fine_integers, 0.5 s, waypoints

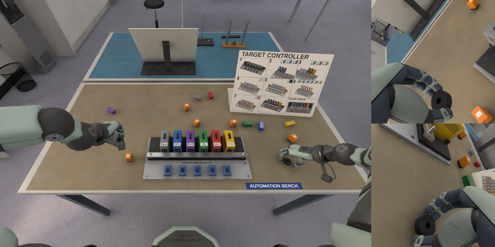R 427 -433 836, 1 0 -100, 67 74 0, 33, tips 13 15 105, 20 62 106, 5 60 106, -8 34 55. L 447 240 977, 1 -1 -100, -100 0 -1, 23, tips 13 -21 104, 20 -57 105, 5 -57 105, -8 -35 47. Base. Head 0 53. Camera 128 -1 1493, 61 0 -80, 0 -100 0
42702,-43288,83612,11343,29243,34,3317,1257,1503,10485,1971,6192,10558,498,5967,10566,-823,3406,5544,44729,23957,97688,22223,-22186,174,2341,1263,-2065,10435,1964,-5666,10516,526,-5665,10517,-843,-3545,4695,0,0,0,-21,9179

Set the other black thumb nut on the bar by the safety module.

42707,-43286,83612,11342,29246,26,1014,1266,2014,10444,1972,5202,10512,498,5304,10538,-825,3405,5554,44751,23938,97681,22222,-22186,168,854,1335,-3380,10051,1870,-4940,10323,513,-5021,10312,-841,-3549,4687,-1,-3,-1,-25,9172
